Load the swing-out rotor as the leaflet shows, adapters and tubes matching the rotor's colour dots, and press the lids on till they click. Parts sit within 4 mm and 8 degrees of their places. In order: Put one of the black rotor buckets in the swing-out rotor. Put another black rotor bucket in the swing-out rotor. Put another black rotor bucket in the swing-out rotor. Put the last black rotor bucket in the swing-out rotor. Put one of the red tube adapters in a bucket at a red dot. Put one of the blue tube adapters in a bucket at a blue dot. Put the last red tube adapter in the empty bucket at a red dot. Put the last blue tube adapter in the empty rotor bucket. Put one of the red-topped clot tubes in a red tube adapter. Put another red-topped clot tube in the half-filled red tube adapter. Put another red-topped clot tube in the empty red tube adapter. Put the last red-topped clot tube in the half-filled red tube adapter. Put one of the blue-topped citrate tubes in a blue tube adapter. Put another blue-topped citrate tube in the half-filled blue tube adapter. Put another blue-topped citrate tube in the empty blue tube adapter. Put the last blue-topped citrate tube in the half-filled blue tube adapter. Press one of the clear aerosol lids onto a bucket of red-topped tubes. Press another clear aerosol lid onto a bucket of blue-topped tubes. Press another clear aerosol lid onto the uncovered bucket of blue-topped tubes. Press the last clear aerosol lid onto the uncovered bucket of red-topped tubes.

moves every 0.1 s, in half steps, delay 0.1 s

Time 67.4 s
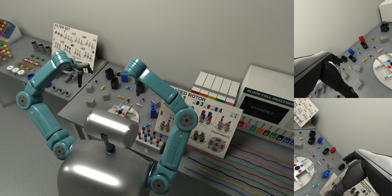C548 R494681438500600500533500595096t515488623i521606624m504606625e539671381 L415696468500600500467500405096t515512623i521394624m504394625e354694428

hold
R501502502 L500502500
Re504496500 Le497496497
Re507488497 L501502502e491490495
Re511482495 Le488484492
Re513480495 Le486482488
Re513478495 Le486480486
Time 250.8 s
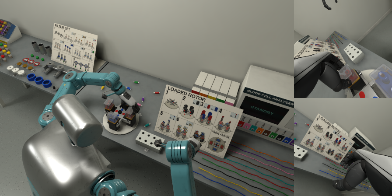C548 R540694351500600500571500571051t515514624i521579625m504580625e528698283 L475740445502600500411502546035t515479624i520430625m504429625e390714482

Lt500501499i499498499m500498499
Lt500501499i499498499m500498499
Lt500505500i499494500m500494500
Li501493501
L500488500t501503501i502496501m500497501
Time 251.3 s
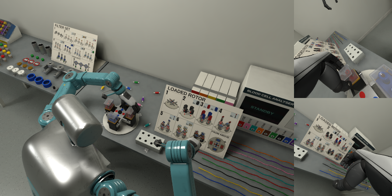C548 R539694351500600500571500571051t515514624i521579625m504580625e528698283 L475740445502600500411502546042t514482623i518426624m504426624e390714482

L500466500t501500500i502500500
L492448503t501499500i502501500
L478444507
L454446516
L427450526e436478503
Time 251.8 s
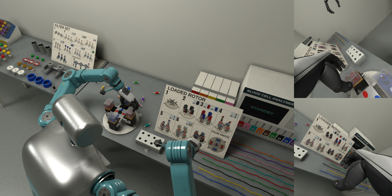C548 R540694351500600500571500571051t515514624i521579625m504580625e528698283 L473730445502600500411502546047t515485624i521422625m504423625e390710482

L409452531
L403454532
L418462527
L439472521
L464482514
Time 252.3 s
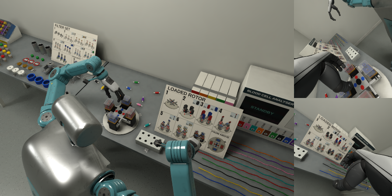C548 R539694351500600500571500571051t515514624i521579625m504580625e528698283 L450717453503600500411503545047t515485624i521422625m504423625e368706481

L485492505
hold
hold
hold
hold
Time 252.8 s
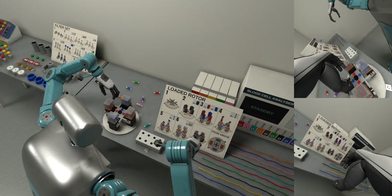C548 R540694351500600500571500571051t515514624i521579625m504580625e528698283 L447716454502600500411502546047t515485624i521422625m504423625e367706481

hold
hold
hold
hold
hold
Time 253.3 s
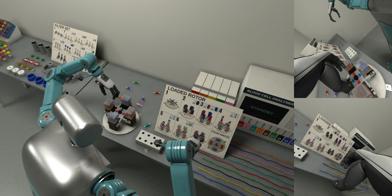C548 R540694351500600500571500571051t515514624i521579625m504580625e528698283 L447716454502600500411502546047t515485624i521422625m504423625e367706481

done
